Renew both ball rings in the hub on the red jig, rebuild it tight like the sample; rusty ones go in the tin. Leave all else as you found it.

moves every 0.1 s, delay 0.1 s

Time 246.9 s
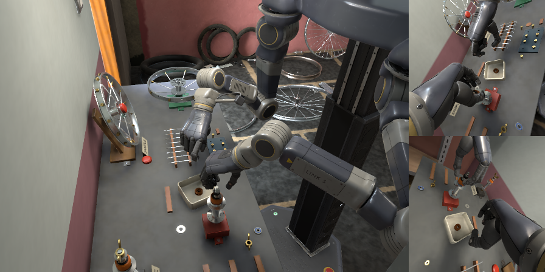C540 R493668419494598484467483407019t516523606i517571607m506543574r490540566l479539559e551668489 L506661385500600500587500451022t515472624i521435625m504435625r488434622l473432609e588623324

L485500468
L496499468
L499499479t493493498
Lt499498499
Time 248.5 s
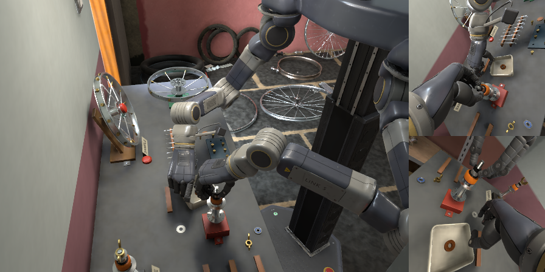C540 R484690389501600497504497400022t517521606i517572607m506543574r490540566l479539559e508654486 L505661378500600500589500455013t515469624i521439626m504442625r488441622l472439609e592623323

R490529464503488501500 Lt500502500i500499500m500505500r500505500l500506500
R493523476501492501500 Lm500505500r500505500l500506500
R497517487500495501500 Lt500494499i500503499m500501499r500503500l500501500
R499509496 Lt501484496i500508498m500503498
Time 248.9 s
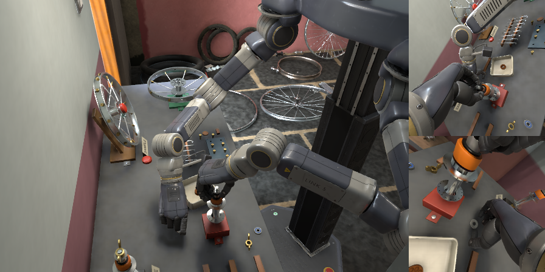C540 R480699377500600500517500401022t517521606i517572607m506543574r490540566l479539559e502649474 L505661378500600500589500455013t515470624i521438626m504445626r488446622l472446610e592623323

Lt502475491i500513495m500505496l500499500
R501500502500500500500 Lm500506497
R501500501 Lt503479492i499514495m500506497r500501500l500501500
Lt504477491i498517494
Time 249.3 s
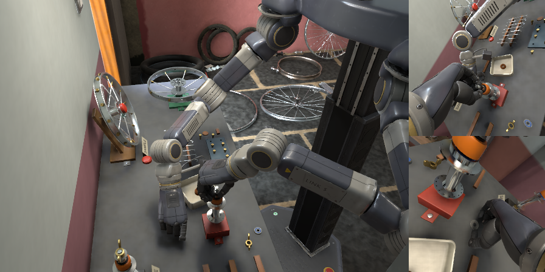C540 R480701377500600500518500402022t517521606i517572607m506543574r490540566l479539559e502649473 L505661378500600500589500455005t514464623i522438625m504449623r488447622l472445609e592623323

L500499502500502500500t505475489i498519493
L500499502500512500500t506472487i498521492
L499499502500523500500
L499499502500528500500t506471487i499523491m501502500r500501500l500501500
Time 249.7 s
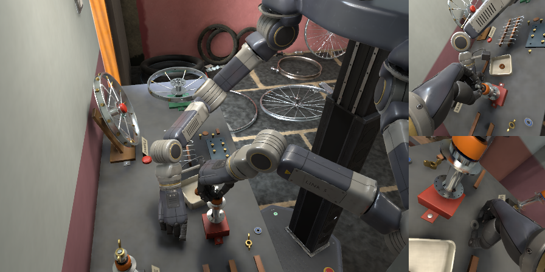C540 R480701377500600500518500402022t517521606i517572607m506543574r490540566l479539559e502649473 L505661378500600500583500444003t514463623i520438626m504451622r488448622l472446609e591623323

L499499503500529501500
L499499504500529500500
L500500504500529500500t501471486i500525490m500499501e479495505
L501500505500530500500e478494505
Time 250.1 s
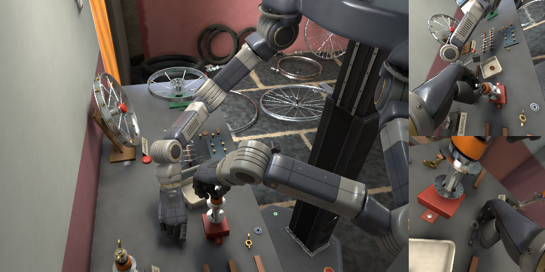C540 R480701376500600501518501402022t517521606i517572607m506543574r490540566l479539559e502648473 L505661377500600500553500415002t519462623i520437626m505453622r488449622l472446609e585622324

L501500505500530500500e475494507
L501500505500529500500e473494509
L501500505500527500500t499471486m500497502e474493509
L502499505500518500500
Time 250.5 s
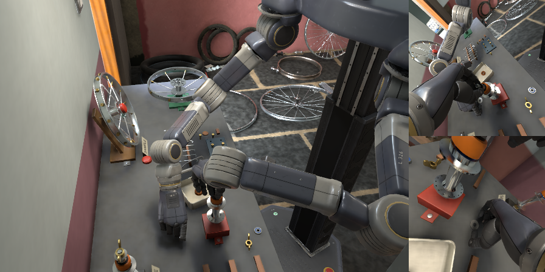C540 R480701377500600500518500402022t517521606i517572607m506543574r490540566l479539559e502648473 L504661378499600500509500400002t519462623i518437626m505453622r488449622l472447609e575619327

hold
Lt496471486i502526489m500497502
L502500504500501499500
L502500504
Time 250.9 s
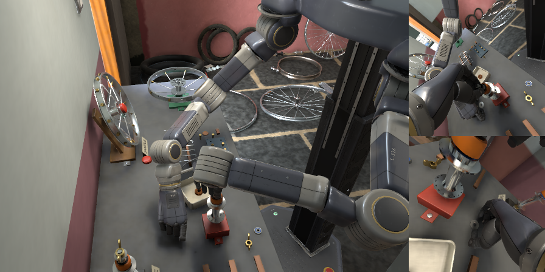C540 R480701377500600500518500402022t517521606i517572607m506543574r490540566l479539559e502649473 L505661378500600500503500400002t519463623i515438626m504453623r488449622l472447609e574618328

hold
R500500502 Lt496478491i504522492
R501505502 Lt498492497i502507498m500499500
R501509502t500504500i500496500 Lt500501500i500499500r500499500l500499500
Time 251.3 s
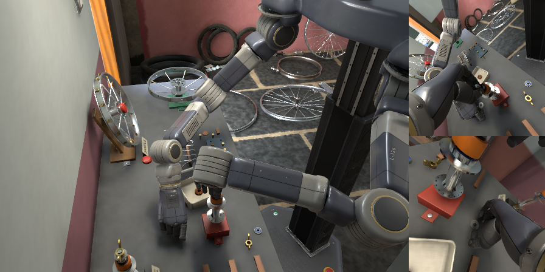C540 R480702377500600500518500402022t517521606i517572607m506543574r490540566l479539559e502649473 L504661378500600500502500400003t519464624i516438626m504453623r488449622l472447609e573618328

R501507501t501512500i501488500 Lt500502500i499498500m500497501r500497500l500497500
Lt499502500i498496500m500495501r500496500l500496500
Ri501496501 Lt499503499i498495499m500493501r500495500l500495500
Rt500499500 Lt498507500i501494500m500485502r500491499l500491500
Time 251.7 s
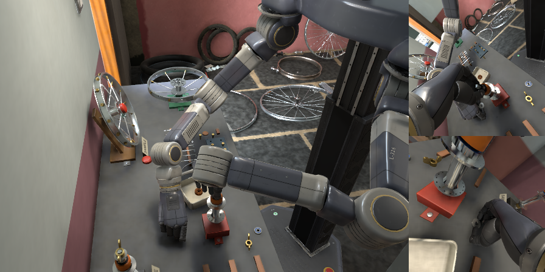C540 R480703376500600500518500402010t517529607i518565608m506543574r490540566l479539559e503649473 L504661379500600500502500400009t519468624i515434625m504451622r488445622l472442609e573618328

Rt500497499i501497499m500501498r500500498l500500499 Lt496507500i503498500m500483502r500491500
Ri500496498m501500497r500500497l501500497 Li505503500m500480502r500491500l500492500
R501502502t500501499i500495499m501500497r500500497 Lt498501501m500491502
Rm500500497r500500497l501501497 L501498500t499499500m500499501
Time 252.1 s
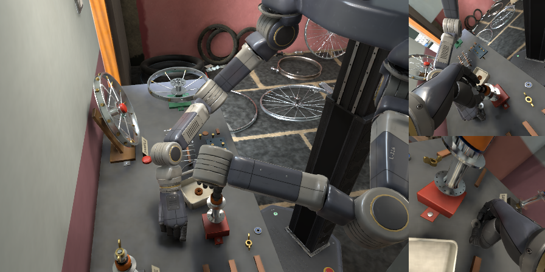C540 R480703376500600500518500402012t517526606i518563607m507543571r490540563l479539557e503649473 L505661379500600500502500400027t515474624i520433625m504431625r488434621l472433609e573618328

Rm500500497r500500497 L501492501t500498500i501501500
Rm500500497r500500497l500500498 L500485499500499500500
Rm500500497r500500497l500500498 L501485491501496500500m500501500
L502489480502491500500t500497500i500504500m500503500r500504500l500505500
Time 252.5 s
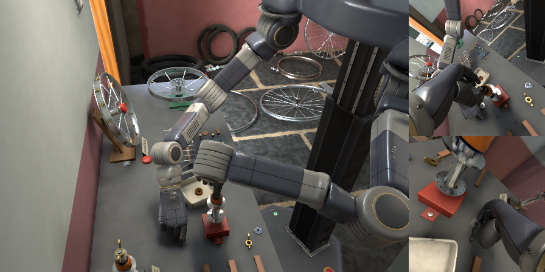C540 R480703377500600500518500402011t517528606i518564607m506543568r490540560l479540554e503649473 L505656377500600501505501400023t515472624i521434625m504434625r488433621l472432609e574617327

Rm500500497r500501498l500501498 L504501465504483501500t500496500i500505500m500504500
L505515451505477501500t500496500i500503499m500504500r500505500l500506500e539513490
L505525439505474501500t500496500m500504500r500505500l500506500
Rm500501499r499501499l500501500 L503530433504473502500t500497500i497492498m500504500r500505500l500506500
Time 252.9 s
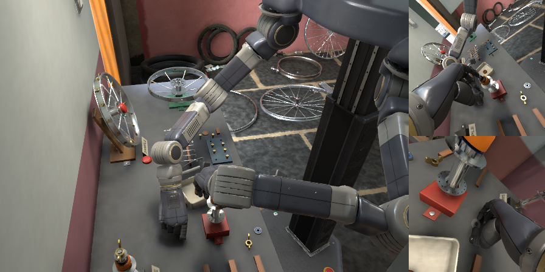C540 R480703378500600500518500402011t517528606i518564607m506543565r490541558l479541552e503649473 L507658359496599512537513408030t515467624i526404626m504439625r488440622l472440610e588622324

L502530432501473502500t500497500i492507502m500505500r500505500l500506500
L504522452502478502500t500497500m500505500r500505500l500506500e528513502
R501499502 L504511469501484502500m500505500r500505500e520507501
R501496504 L504506483501490502500t500497500m500505500r500505500e512505501
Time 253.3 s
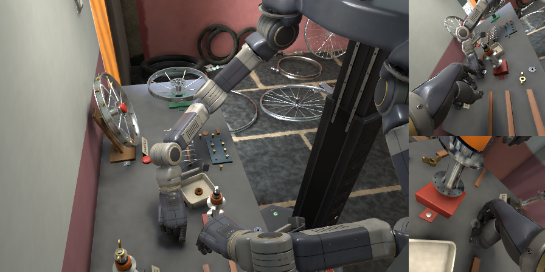C540 R480703376500600500518500402011t518527606i518563608m506544564r490542558l478541552e503649473 L508668338490599514562517424025t516464624i521401626m504445625r488446622l472447610e601628324

R501490503 L502502493t500497500m500505500e504502501
R500485501 Lt499497500r500502500
R500485500 L500500500499500500500t499497500
R501487501 Lt500497500
